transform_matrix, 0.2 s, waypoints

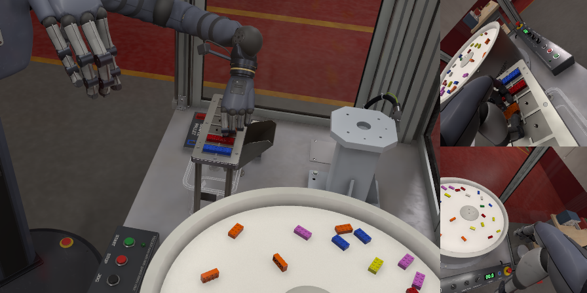R 610 -12 1380, 0 0 -100, 100 0 0, 96, tips 15 -12 123, 21 106 124, 4 106 125, -13 107 122, -28 104 102. L 455 426 971, 4 -5 -100, -60 80 -6, 11, tips 17 -29 106, 18 -66 108, 7 -43 74, -10 -40 66, -21 -39 60. Base. Camera 1146 -297 1721, -55 56 -62, 68 73 6
right matrix: -0.001 1.000 0.001 0.610 1.000 0.001 0.001 -0.012 0.001 0.001 -1.000 1.380; gripper: 0.096; thumb: 0.015 -0.012 0.123; index: 0.021 0.106 0.124; middle: 0.004 0.106 0.125; ring: -0.013 0.107 0.122; little: -0.028 0.104 0.102
left matrix: -0.798 -0.602 0.040 0.455 -0.603 0.796 -0.048 0.426 -0.003 -0.063 -0.998 0.971; gripper: 0.011; thumb: 0.017 -0.029 0.106; index: 0.018 -0.066 0.108; middle: 0.007 -0.043 0.074; ring: -0.010 -0.040 0.066; little: -0.021 -0.039 0.060
base: 0.000 0.000 0.000

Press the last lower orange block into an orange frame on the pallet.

right matrix: 0.000 1.000 0.000 0.611 1.000 0.000 0.000 -0.011 0.000 0.000 -1.000 1.380
left matrix: -0.798 -0.602 0.034 0.454 -0.603 0.797 -0.044 0.427 0.000 -0.056 -0.998 0.968; gripper: 0.009; thumb: 0.017 -0.031 0.106; index: 0.017 -0.063 0.107; middle: 0.007 -0.043 0.075
